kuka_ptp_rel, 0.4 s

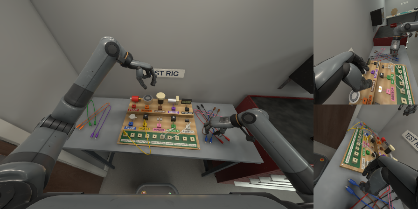R joints -15 53 6 123 81 -74 -48, 410 -319 80, 0 0 -100, 41 91 0, 21, tips 17 28 123, 25 66 124, 6 65 124, -13 40 66. L joints 48 37 -21 106 84 -87 8, 548 39 315, -27 -23 -94, -55 83 -5, 27, tips 17 -25 123, 25 -68 125, 6 -68 125, -13 -40 67. Torso joints 750. Base. Head 0 49. Camera 129 0 642, 66 0 -75, 0 -100 0

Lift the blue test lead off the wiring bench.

R: GRIP(21.0)
L: PTP_REL {A1 3.19, A2 0.02, A3 -0.67, A4 -1.00, A5 -0.17, A6 -2.26, A7 3.39}
